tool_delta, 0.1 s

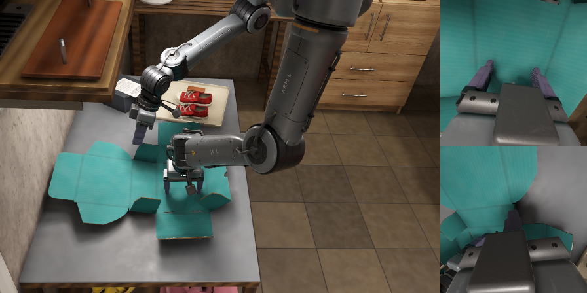R -186 870 1004, -26 95 -17, -15 14 98, 0. L -37 947 886, -2 98 20, 100 0 9, 84. Base. Camera 964, 5 66 75, 100 -8 0

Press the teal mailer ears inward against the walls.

R463499485500509499500 L498502507500501499501
